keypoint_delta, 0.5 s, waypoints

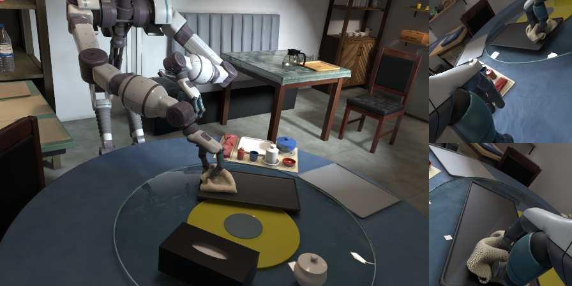R 53 718 1253, 9 100 -4, 90 -10 -42, 4, tips 23 49 151, 30 73 154, 6 73 154. L -63 648 1643, 0 100 -1, -84 0 55, 50, tips 21 -23 153, 30 -93 154, 6 -93 154. Base. Camera 794, 4 43 90, 100 -9 0

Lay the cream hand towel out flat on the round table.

R500480500504500498496500502t501517494i499485495m501495498 L500500501504501496497500502t500500500i500500500m500499500 B500500500
